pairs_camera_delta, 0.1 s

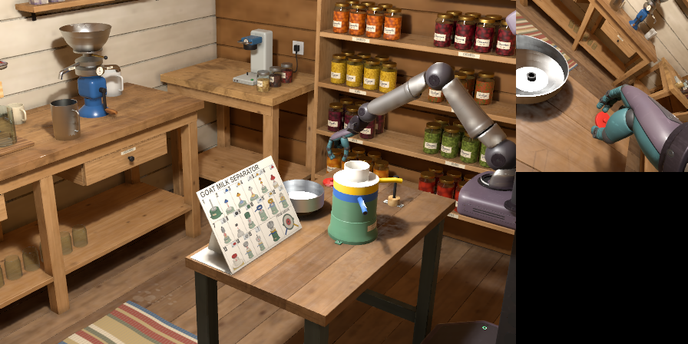R 331 -62 2701, 1 92 39, -85 -20 50, 36, tips 15 21 125, 24 72 126, 6 72 126, -10 40 66, -21 40 59. Base. Camera 1178, 0 -92 -39

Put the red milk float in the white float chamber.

position x=-3 y=+22 z=+75 rotation rx=+0.0 ry=+4.2 rz=+2.2 grip=-6 thumb thumb_x=+0 thumb_y=+2 thumb_z=+0 index index_x=+0 index_y=-4 index_z=+0 middle middle_x=+0 middle_y=-2 middle_z=+0 ring ring_x=+0 ring_y=+0 ring_z=+0 little little_x=+0 little_y=+0 little_z=+0
